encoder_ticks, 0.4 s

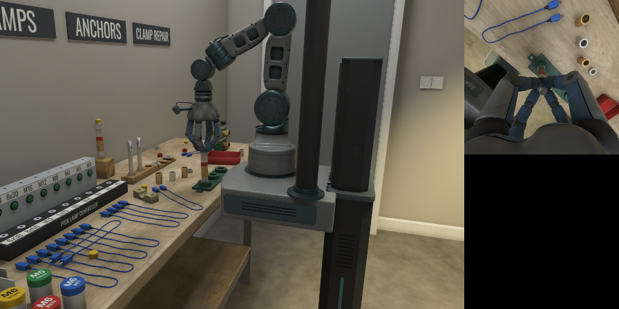R joints 78 -85 -11 140 0 51 97, 326 -133 148, 0 0 -100, 1 -100 0, 18, tips 0 -16 156, 20 0 157, 0 21 157, -18 0 156. Torso joints 586. Base. Camera -146 1024 452, 29 -92 -26, -95 -31 1
2930,1084,1927,3635,2047,2631,3148,18,0,-16,156,20,0,157,0,21,157,-18,0,156,586,0,0,2048

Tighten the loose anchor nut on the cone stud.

2920,1089,1916,3645,2052,2629,3337,3,0,3,146,-10,1,139,0,-13,136,10,1,139,586,0,0,2048
